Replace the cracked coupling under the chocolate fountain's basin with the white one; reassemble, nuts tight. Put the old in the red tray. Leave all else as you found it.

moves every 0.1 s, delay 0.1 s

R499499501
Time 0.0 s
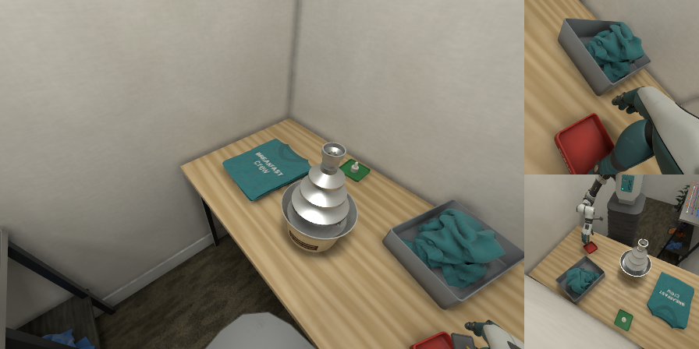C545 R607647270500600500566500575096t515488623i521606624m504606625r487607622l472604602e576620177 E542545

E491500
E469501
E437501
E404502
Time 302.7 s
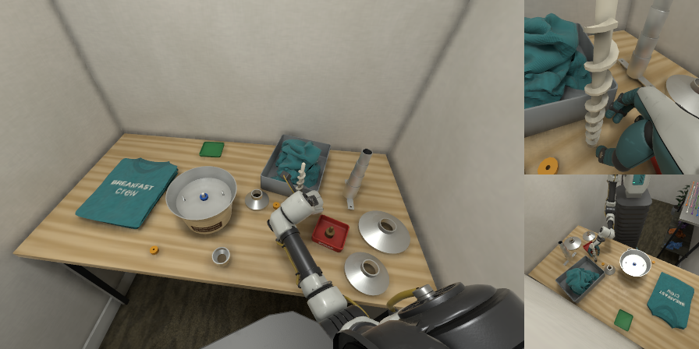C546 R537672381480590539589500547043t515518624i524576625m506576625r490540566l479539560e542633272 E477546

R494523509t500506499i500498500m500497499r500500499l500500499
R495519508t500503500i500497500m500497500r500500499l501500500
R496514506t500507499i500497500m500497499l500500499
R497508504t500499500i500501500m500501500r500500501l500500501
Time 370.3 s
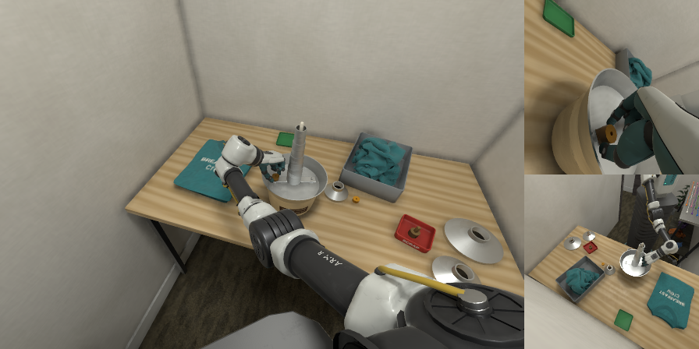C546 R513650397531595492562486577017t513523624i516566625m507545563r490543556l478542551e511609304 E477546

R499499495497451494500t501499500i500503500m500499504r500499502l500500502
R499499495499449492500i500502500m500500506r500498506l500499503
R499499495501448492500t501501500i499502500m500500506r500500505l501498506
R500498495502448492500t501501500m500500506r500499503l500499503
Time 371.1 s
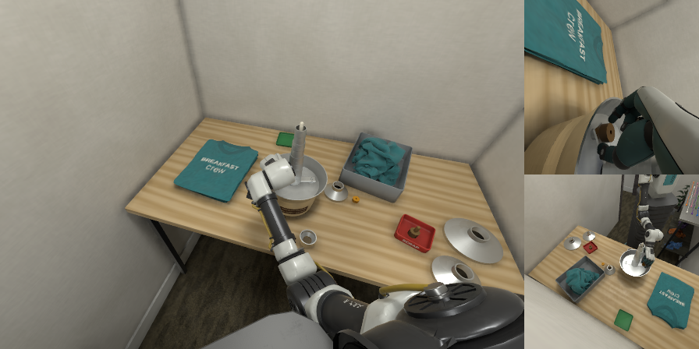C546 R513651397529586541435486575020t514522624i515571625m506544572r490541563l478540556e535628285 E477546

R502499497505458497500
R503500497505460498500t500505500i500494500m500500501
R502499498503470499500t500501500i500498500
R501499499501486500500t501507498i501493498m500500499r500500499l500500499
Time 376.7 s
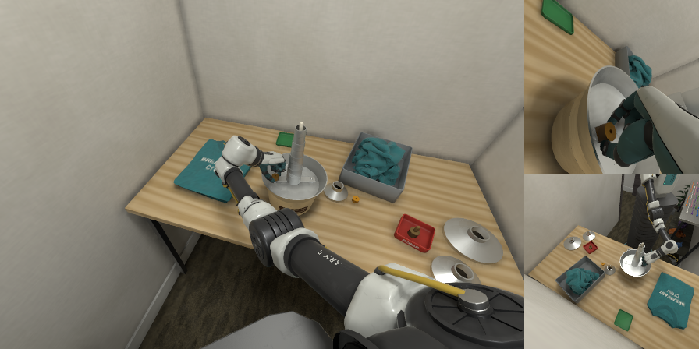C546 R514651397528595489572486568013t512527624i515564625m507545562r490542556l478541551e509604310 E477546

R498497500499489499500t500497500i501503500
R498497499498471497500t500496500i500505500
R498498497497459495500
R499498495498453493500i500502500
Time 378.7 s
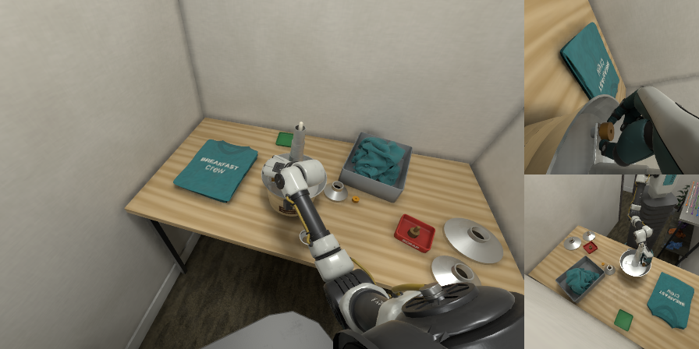C546 R513651397517584551415486551011t513528624i515565624m506543572r490541564l479539558e541628286 E477546

R497498503495545505500m500500497r500500497
R497498503496547506500t505519494m500500497l500500498
R497498503497549506500i502485496m500500497r499500497l500500498
R498498503498551507500
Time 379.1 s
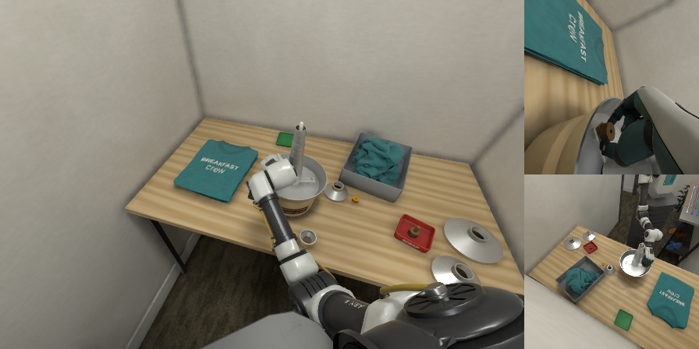C546 R513651397535589528462486591011t513528624i515565624m506543568r491541561l479539555e523625288 E477546

R499498504500552507500t505519494m500500497r500501497l500501498
R499498504501552507500
R500498503502551507500t506519494m500500497r500501498l500501498
R500498503503549506500
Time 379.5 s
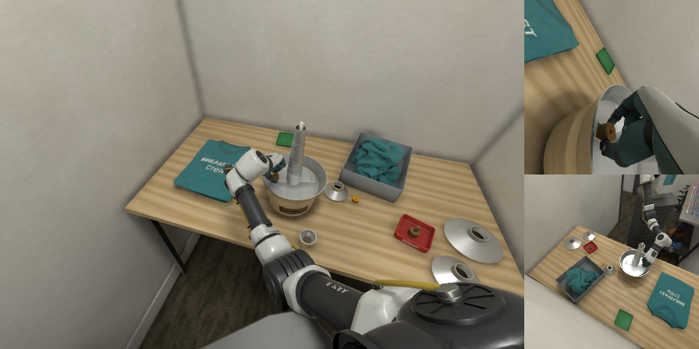C546 R513651397537593504523486596011t513528624i515564624m506543566r490541558l479540553e515618296 E477546

R501497502504544505500t504513497i501490498
R501497501503530503500t501503499i500498499m500500501l500500501
R500498500502511501500t500498500i500501500r500500501
R499498500499487498500t501497500i500504500
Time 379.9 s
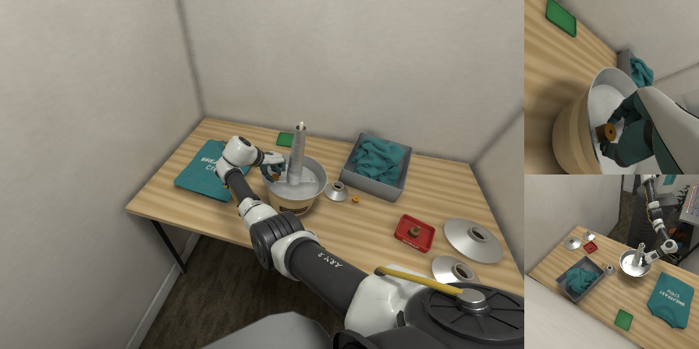C546 R514651397528596490572486568012t512527624i515565625m506543564r490541557l478541552e509604310 E477546

R498498498497469496500t501497500
R499498496496457494500
R499499495497452493500
R500499495499449492500t501499500m500500502r500499501l500499501
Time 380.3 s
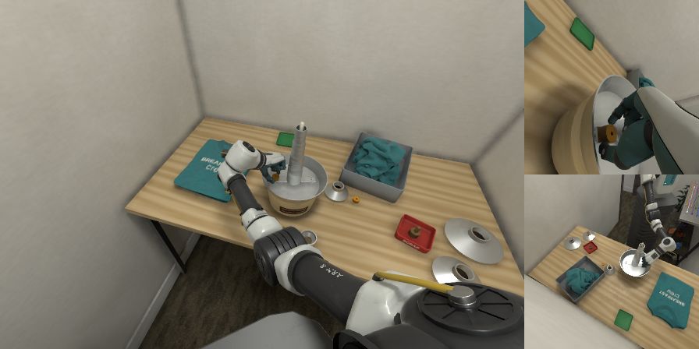C546 R513651397534594497545487589018t513523624i515568625m506543565r490541558l478541553e512613301 E477546

R500498495500447492500i500501500m500500505r500499504l500500502
R500498495502448492500t502499500i500502500m500500506r500499504l500500502
R501498496503449492500m500500503l501498503
R501499496504452493500m500500502r500500502l501498503
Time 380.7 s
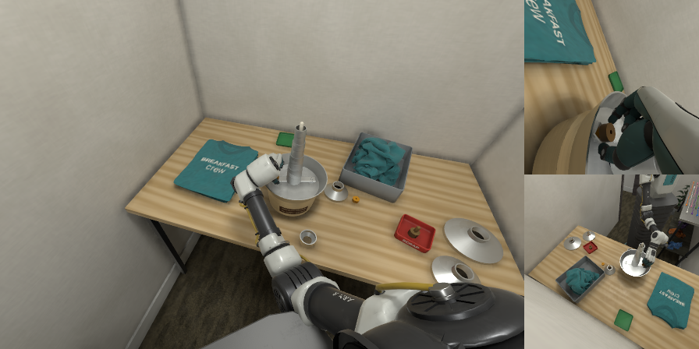C546 R513651397536589527465486593019t514522624i515570625m506543570r490540562l478540555e526627286 E477546

R502499496505454495500m500500502r500500502l501499503
R502499496505456496500t501504500i500497500m500500504r500500504l500500503
R503499497505458497500
R503499497505459497500
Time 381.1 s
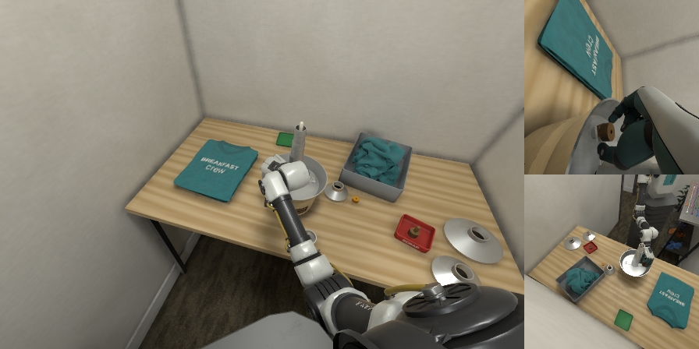C546 R513651397521585549421486559019t515523624i515570625m506543572r490540564l479539558e540629285 E477546

R503500499504469498500t499504500i500497500
R501501501501484500500t499504500i500497500
R499500501498505501500t499503500i500497500
R496499500495524502500
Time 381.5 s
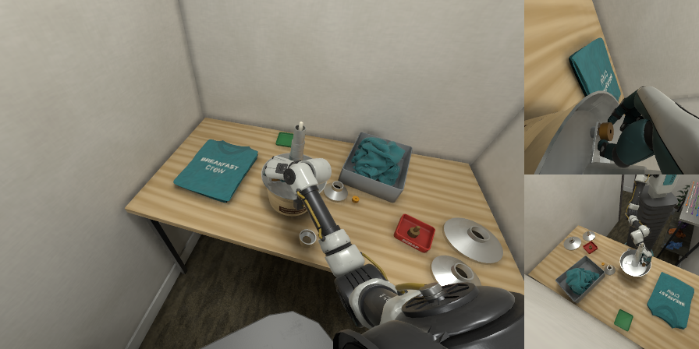C546 R513650396501581559403486521014t515527624i515568625m506543574r490540566l478539559e554626289 E477546

R495499500494536502500t501509498i501490498m500500498r500500498l501501498
R495498501494542503500t503516495i502483495m500500497r500500497
R496498502495543504500t505519494i503483494m500500497l501501497
R497498503496545505500t505520494i503482494m500500497r500500497
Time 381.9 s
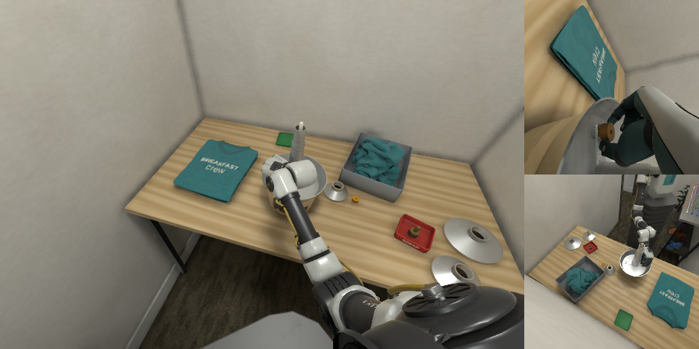C546 R513651397524586545426486566011t513528624i515565625m507543572r490540564l479540558e535628285 E477546

R498498503496547505500m500500497r500500497l500500498
R498498503497550506500m500500497r500500497l500500498
R498498503499551507500m500500497r500500497l500500498
R498498503500552507500
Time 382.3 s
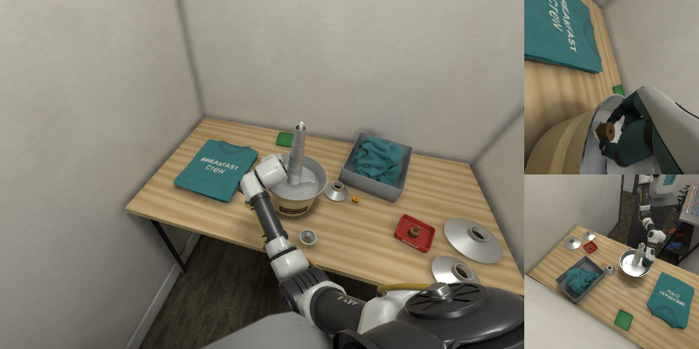C546 R514651397537590523473487595011t514528624i516565625m507543569r490540561l479540555e523625288 E477546

R499498503501552507500t505520494m500500497r500501497l500501498
R500498503503550507500
R500498502504549506500
R501497502504541504500t504511497i501491497
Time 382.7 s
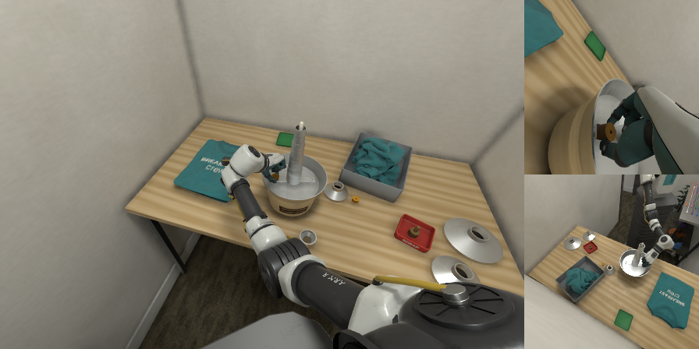C546 R513651397534594498542487590011t513528624i516564625m507543566r490541558l479541553e513614301 E477546

R500497501503527502500t501501500i500499500m500500501r500499501l500499501
R500498500501506500500t501498500i500502500
R499498499499483498500t501497500i500504500
R498498497497466496500
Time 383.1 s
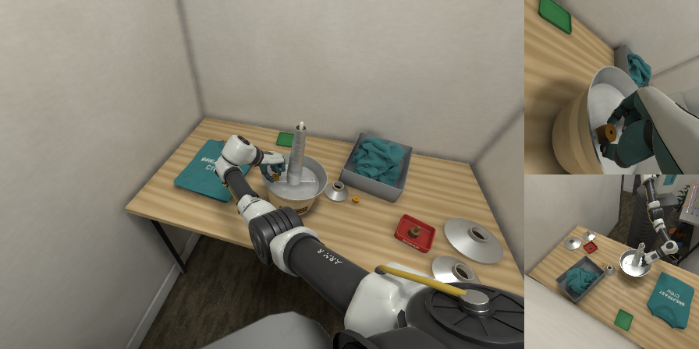C546 R514651397529595490570486570014t512525624i516566625m507543566r491540559l478540553e510606307 E477546

R498498496497456494500t501499500i500502500
R499499496497451493500
R500499495499448492500t500499500m500500501
R500498495500447492500t501499500i500501500m500500503r500500502l500500502
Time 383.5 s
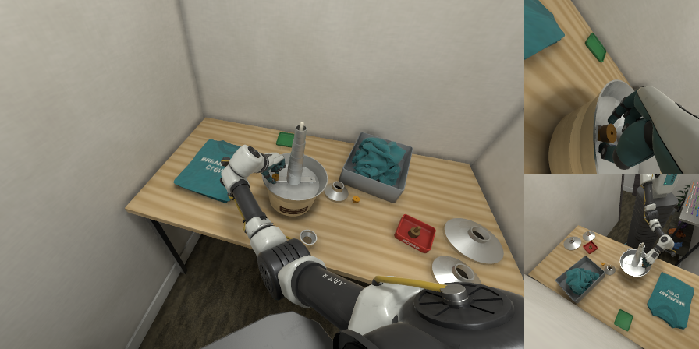C546 R513651397537593503525486596017t513524624i516568625m507543566r491540559l478540553e515617297 E477546

R501498495502449492500i500502500m500500505l500500503
R501498496503450492500t502499500m500500506r500501504l500500503
R501499496504452493500r500500504l500500503
R502499496505454495500i499501501m500501503r499501503
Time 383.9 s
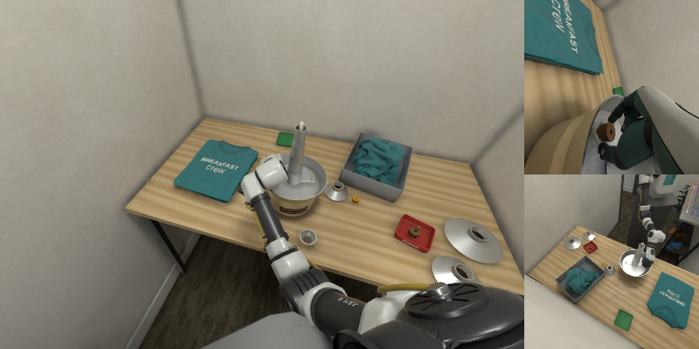C546 R513651397533588535447486584019t514523624i516570625m507543572r491540562l478540556e531628285 E477546

R503499496505456496500t500504501i499498501r499500503l501499503
R503499497505458497500t500504500i499497500
R503499497505460498500t500505500i500494500r500500502
R502501500503472499500t498504500i500497500
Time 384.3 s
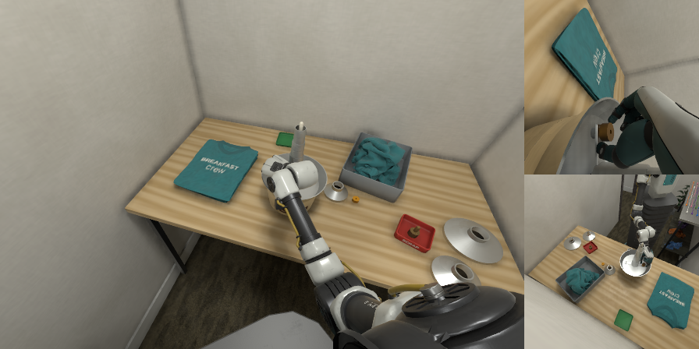C546 R513650396514583554412486545019t517523625i515569626m507544574r490540565l479539559e546628286 E477546

R501501501501486500500t500505499i501495499r501500500l500500499
Rt501510497i502489497m500500497r500500497l500500498
Rt502517495i503483495l501500497
Rt502513497i502488497m500500497r500500497
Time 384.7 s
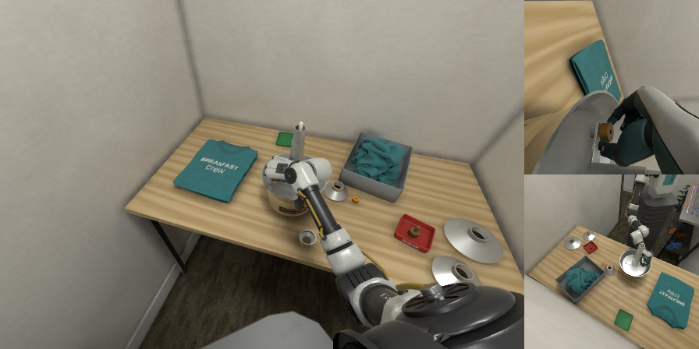C546 R513651396501581558403486520013t515527624i515566625m507544572r490540564l479539558e554625289 E477546

R499499499499506500500t501507499i500494499m500500497r500500497l501501497
R498499500497521501500m500500497r500500497
R496499500495534502500t502507498i501493498m500500497r500500497l500500498
R495498501494540503500t502509497i501490497m500500497r500500497l500500498
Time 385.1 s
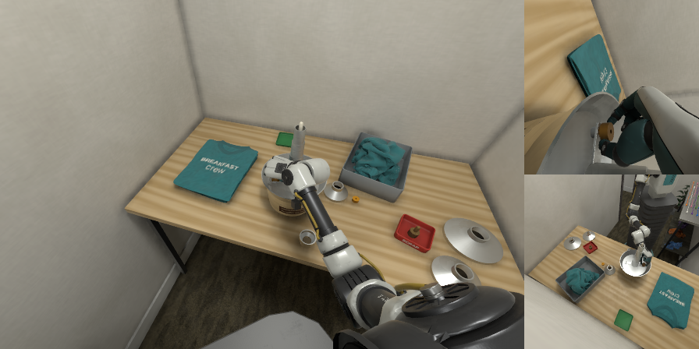C546 R513651396507582556406486532012t514528624i515566625m507544569r490540561l479540555e550627288 E477546

R496498502495542504500t503512497i502488496m500500497l500500498
R497498503495544504500t504514496i502487496m500500497r500501497l500501498
R497498503496547505500t503516496i502486496m500500497l500501498
R497498503497549506500t503518495i502484495m500501498
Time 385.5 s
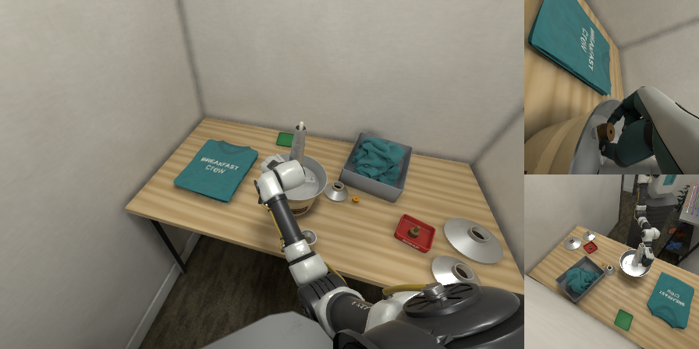C546 R513651397532588535445486583012t515528624i516565625m507544565r490541558l479540553e528627286 E477546

R498498503499550507500t503518495m500501498r499501499l500501499
R499498503500552507500t504518495
R499498503501552507500r499501499l500501499
R500498503502551507500
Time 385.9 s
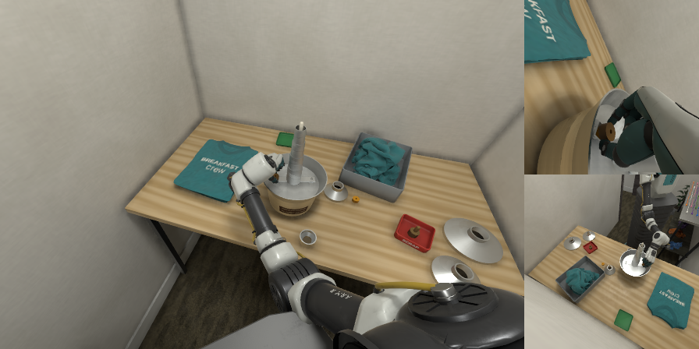C546 R513651397538592508513486598012t514528624i515565625m507545563r490542557l478541551e515618296 E477546

R500498502504549507500
R501498502504545505500t504513497i502489497r500501500
R501498501503531503500t501504499i500497499r500501500
R500497500501513501500t501499500i500501500r500499500
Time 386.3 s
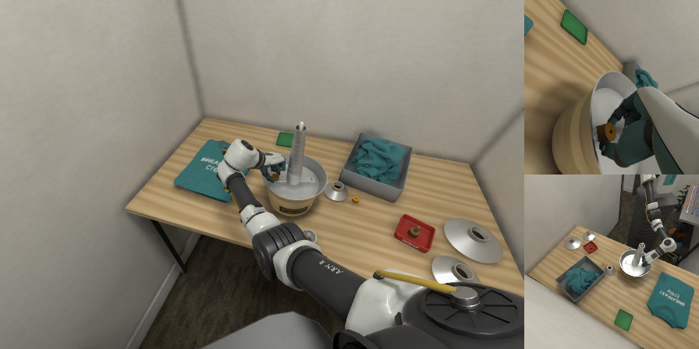C546 R513651397529595490569486571013t514527624i515565625m507545562r490542556l478542551e509604310 E477546

R499498499499488499500t501497500i500504500r500499500
R498498498497470497500t501497500
R498499496497458494500
R499498496498452493500
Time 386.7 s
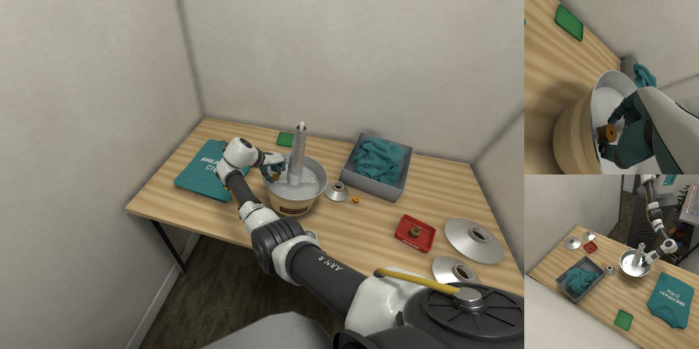C546 R513651397531595493559487580017t514524624i515568625m507545562r490541556l478542551e511609305 E477546

R499499495499449492500t501499500i500501500m500499504r500500503l500499503
R500499495500448492500m500498507r500499504
R500499495501448492500i500502500m500498507r500499507l501497504
R501498496503449492500i500502501m499500506l501499505
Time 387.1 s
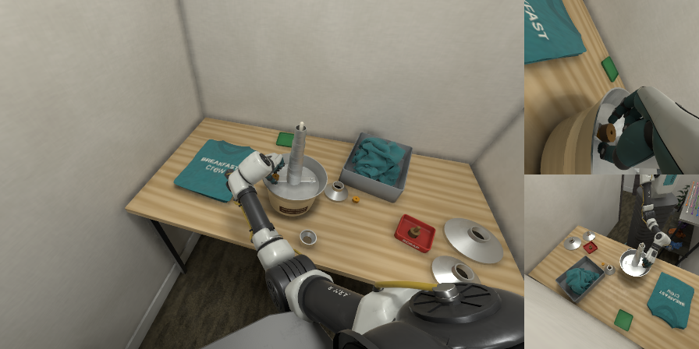C546 R513651397538591519484486598018t515523624i515569625m507543567r490541559l478541553e522625288 E477546

R501498496504452493500m499501505r500500504l500500503
R502499496504454494500r500500502l500500503
R502499496504456496500t500504501i500495500m500500503r500500503l500500503
R503499496505457497500i500494500r500500502
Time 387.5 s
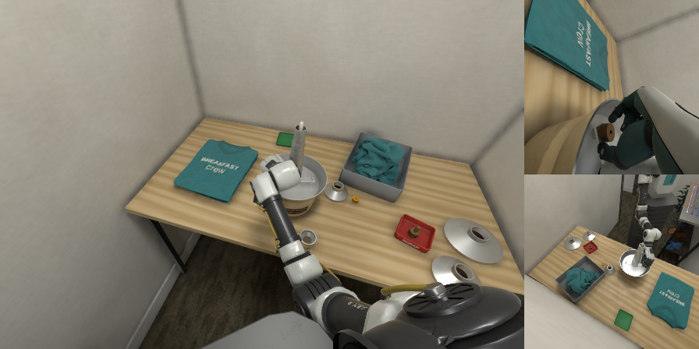C546 R513651397525585545427486567020t515523624i515572626m506544573r490540564l478539558e539629285 E477546

R503499497505458497500t500504500i500494500
R503500499504467498500i500497499l501500500
R502501502502483500500t499510498i501491498m500500499r500500499l501500499
R499501501499503501500t501515496i502484495m500500497r500500497l501500497
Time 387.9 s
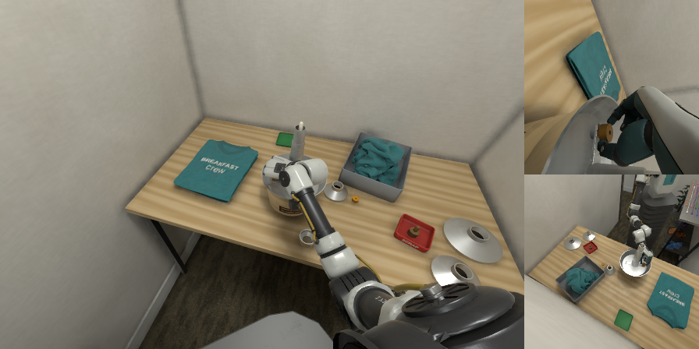C546 R513650396502581558403487522014t515526624i515567625m506543574r490540566l479539560e554626290 E477546

R497500500496523502500t502520494i503480494
R496500501494536502500m500500497r500500497l501500497
R496499502494541503500m500500497r500500497l501500498
R496499502494543504500t503519494m500500497l500500498
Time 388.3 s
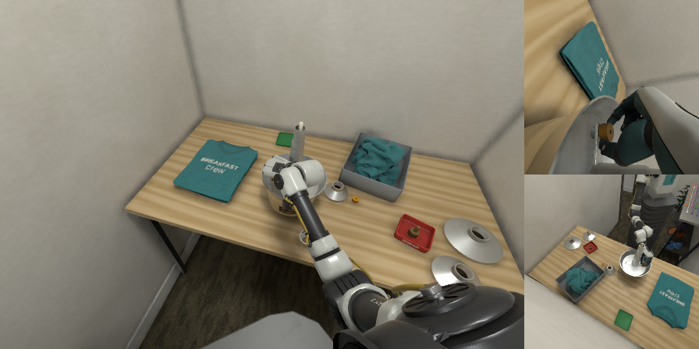C546 R513651396514584553412486546011t515528624i516565625m506543571r490540563l479539557e545628286 E477546

R497500503495545505500m500500497r500500497l500500498
R497500503496548506500
R498500503497549506500m500500497r500501497l500501498
R498500504498551507500
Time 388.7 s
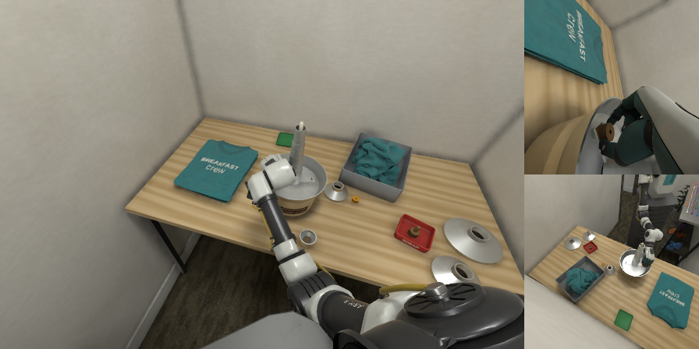C546 R513651397534589531456486588011t514528624i516565625m506543568r490540560l479540554e527627286 E477546

R499499504499552507500t504518494i502482494m500500497r500501498l500501498
R500499503501552507500
R501499503503551507500i503483495m500501498r500501498l500501498
R501499502504550506500
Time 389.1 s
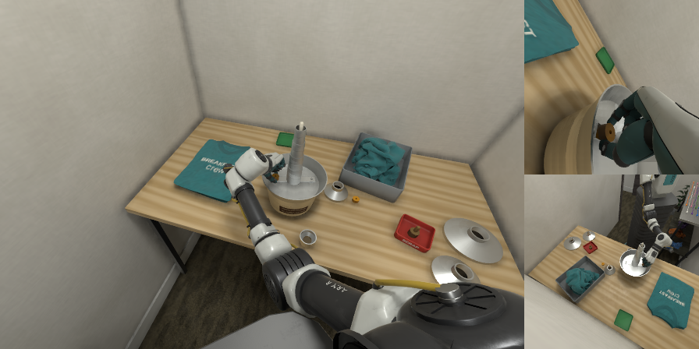C546 R513651397536593501533486594012t514527624i515564625m507543564r490541557l478541552e513614300 E477546

R501499501504543504500t503513497i502490497r500501500
R500499500503528502500t501502500i499499500m500499501r500500501l500499501
R499499499501508501500t501498500i499502500r500499501
R499499498498485498500t501497500i499504500
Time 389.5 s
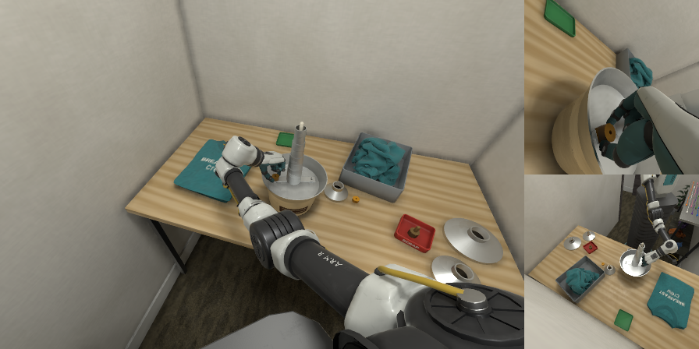C546 R514651398528595490573486567013t513526624i515565625m507544564r490542557l478541551e509604310 E477546

R499499497497468496500t502496500i500504500
R498498496497457494500
R498498495497451493500t501499500i500502500m500500501r500500501l501500501
R499498495499448492500i500502500m500500505r500500502l501498502
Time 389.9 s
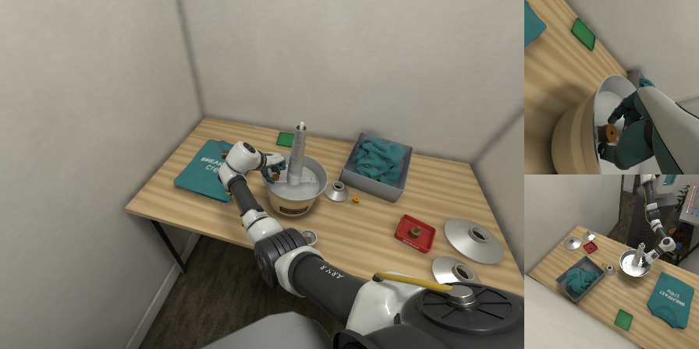C546 R513651397536593500535486593019t514522624i515569625m507543565r490541557l478540552e514617296 E477546

R500498495500448492500m500500506r500501504l501499505
R501498496502449492500m500500506r500500504
R501499496503450492500i500501500m500500505l500500503
R501499496504452493500m500500502r500500502l500500502
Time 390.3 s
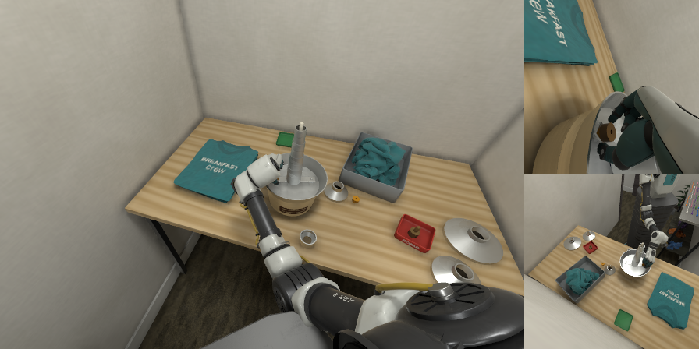C546 R513651397537590524472486595020t515523624i515571625m507543570r490541561l479539556e523625288 E477546

R502498496505454495500m500500502r500500502l500500502
R502498496505456496500t500504500i500495500m500501502r500499504l500500503
R503499496505458497500l500500502
R503499497505460497500t500504500i500495500
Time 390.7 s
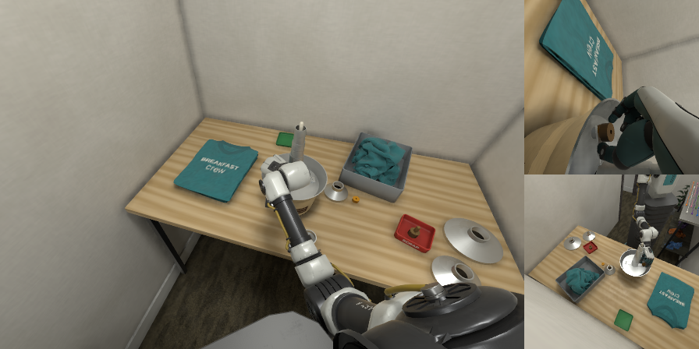C546 R513651397521584549420486558019t515523624i515571625m507543573r491541564l479539559e540629285 E477546

R503500500503471499500t499505500i500496500
R501501502501485500500i499500500
R499501502498507501500t500501500i500497499
R497500501495526501500t501508498i501490497m500500498r499501498l501500498
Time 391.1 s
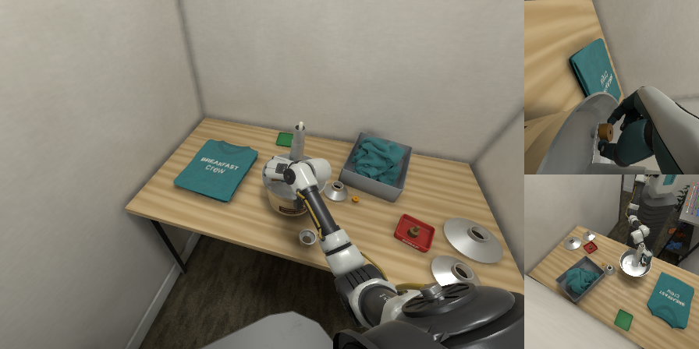C546 R513651396502581558403486522014t515527624i515567626m507544575r491540566l478539560e552626288 E477546

R495500501494537502500t502514496i503482495m500500497r500500497l501500497
R495499501494542503500t504518495i503480494
R496499501495544504500t505518494i503482494m500500497r500500497l501500497
R497499502496546505500t505520494m500500497r500500497
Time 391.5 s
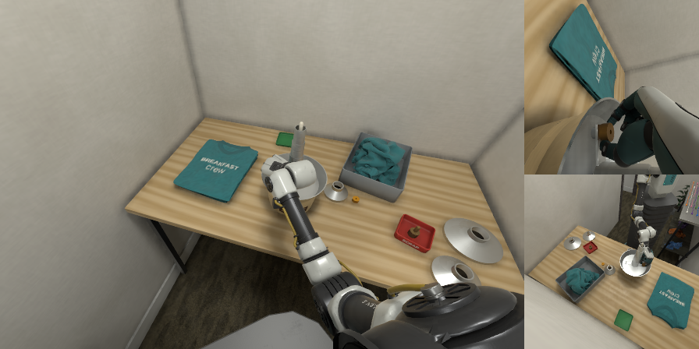C546 R513651397525586545426486566012t513528624i515564625m507544572r491540564l479539557e534628285 E477546

R497499502496548506500i503482494m500500497l500500498
R497499502497550507500m500500497r500500497l500500498
R498499503498552507500
R498499502500552507500t506519494m500500497r500500497l500501498
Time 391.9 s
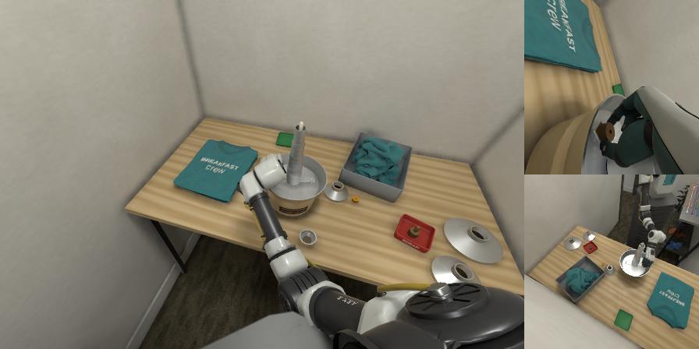C546 R513651397538591519484486598011t513528624i516564625m507544568r491540560l479539554e519623291 E477546

R499499502502552507500
R500498502503551507500t507520494m500500497r500501498l500501498
R500498502504548506500
R500498501504539504500t508519494m500501497l500501499
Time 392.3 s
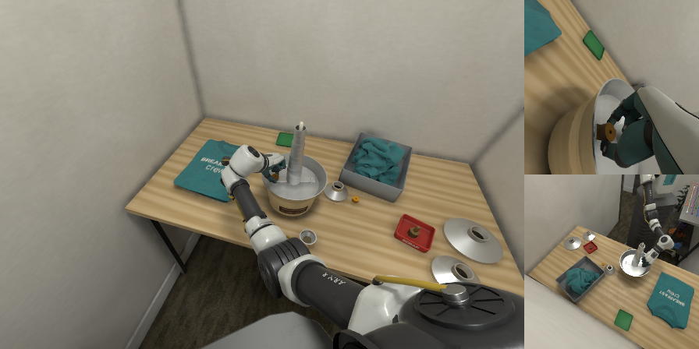C546 R514651397534594498544486589011t512528624i516564625m507544566r491540558l479540553e512614301 E477546

R499498500502521502500t509520494r499501499l500501499
R499498500501508501500
hold
Ri502483495r500502499
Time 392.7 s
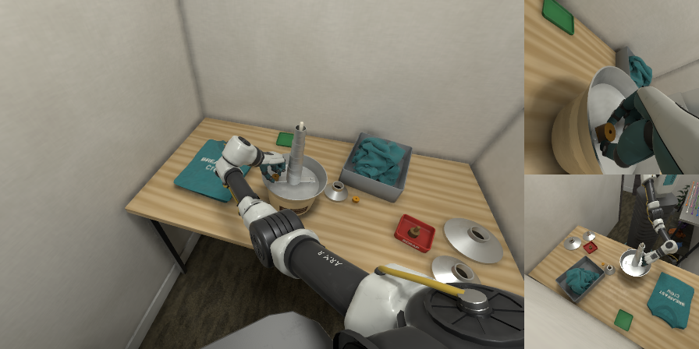C546 R514651397528595490572486568012t513527624i516564625m507545563r490541557l478541551e509604310 E477546

Rt507516496i502487496r500501499
R499499500501503500500t502506499i501495499r500501500
R499499501t499499500i500501500r500499501
R499499500499490499500t499497500i500503500
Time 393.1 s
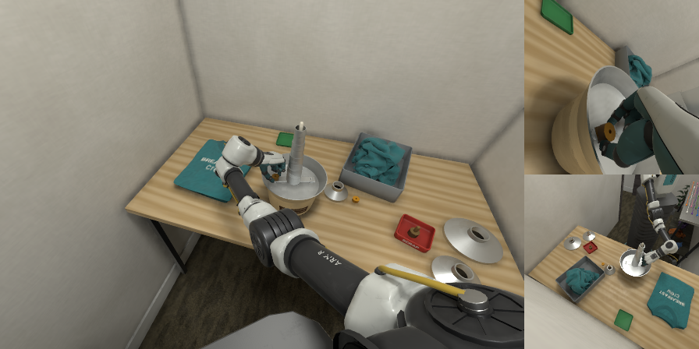C546 R514651397528595490573486567013t513527624i515564625m507545563r490542556l478541551e509603310 E477546

R498499499497473497500t501496500i500504500r500499500
R498499497497460495500
R499498496498454494500
R499498495499450493500i500501500m500499502r500500502l500499501
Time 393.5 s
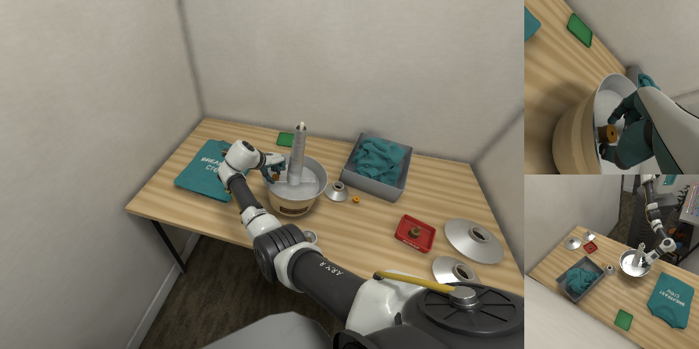C546 R513651397533594496548487587019t513523624i515568625m507545563r490541557l478541551e512612302 E477546

R500498495500448492500t501499500i500502500m500499506r500498503l501498503
R500498495501448491500t502500500m500498507r500499506l500498505
R501498495503449492500m499499507
R501498496504451493500i500501500m499500506r500499503l500500502
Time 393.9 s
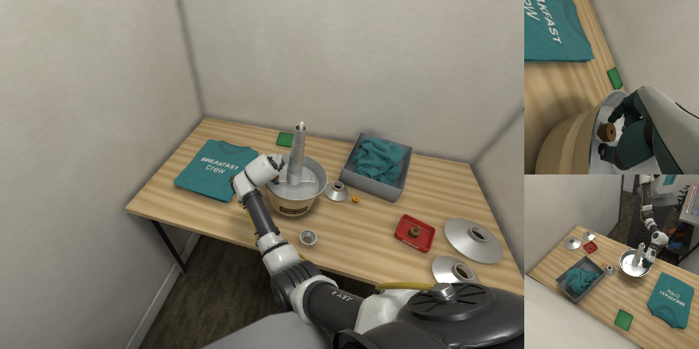C546 R513651397537590525470486594020t514522624i515570625m507543569r490540561l478539555e525626287 E477546

R502499496504454494500r500500502l501500502
R502499496505456495500t501504500i500496500m500501503r500500504l501500504
R502499496505457496500t500504500r500501503
R503499497505458497500t500504500m500500501
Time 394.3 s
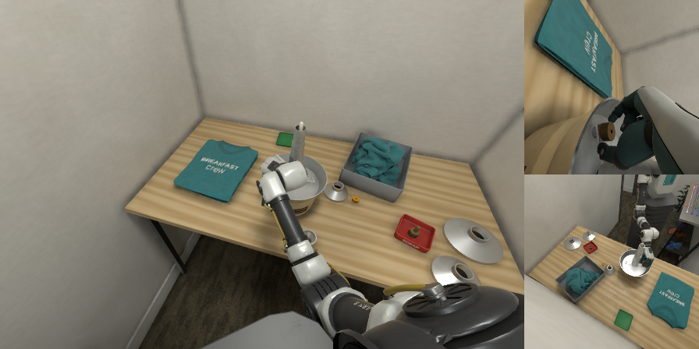C546 R513651396520584550419486557019t516523624i515570625m506544574r490540565l479539558e543628285 E477546

R503500500504465499500t499505500i500496500
R502501502502479500500i499500500
R500502503499498501500t498504500
R498501502496519501500t500502499i500495499
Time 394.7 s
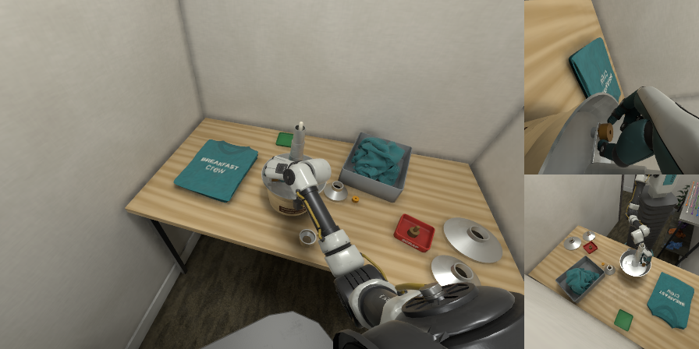C546 R513651397501581558403486521014t515527624i515568626m506543574r490540566l479539560e554626289 E477546

R496501501494534502500t501509497i502488497m500500497r500500498l500500498
R495500501494541503500t503516495i503481494r500500497
R496499501494543504500t504518495i503482494m500500497l501500497
R497499502495544504500t505519495i502483495m500500497r500500497l501501497
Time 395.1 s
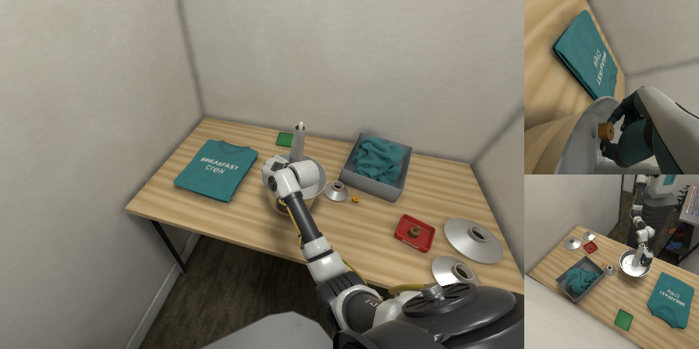C546 R513651397522585547422486561011t512528623i516565625m506543572r490540564l479539558e537628285 E477546

R497499502495547505500t507519494m500500497r500500497
R498499502496550506500m500500497l500500498
R498499503498551507500i502484495m500500497r500500497l500500498
R499499503499552507500
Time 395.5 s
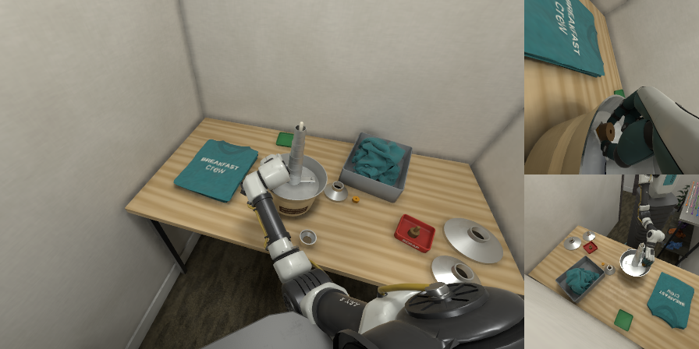C546 R514651397537590522476486596011t512528623i516564625m506544568r490540561l479540555e521624290 E477546

R499499503501553507500t508519495m500500497r500501497l500501498
R498498502502552507500t510517495m500500497l500501498
R498497502504550506500
R499497501504545505500t514518495i502487496m500501498r499501498l500501498
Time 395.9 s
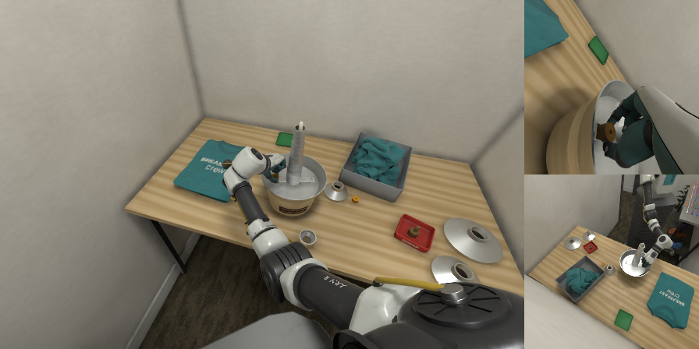C546 R514651397534594497544486589009t508529623i516562624m506544565r491541558l479541553e512612303 E477546

R498497500503529503500
R498496500t517518495i501488496m500501499r499501499
R497497500501504500500
R497497500t518517495i500489496r500502499
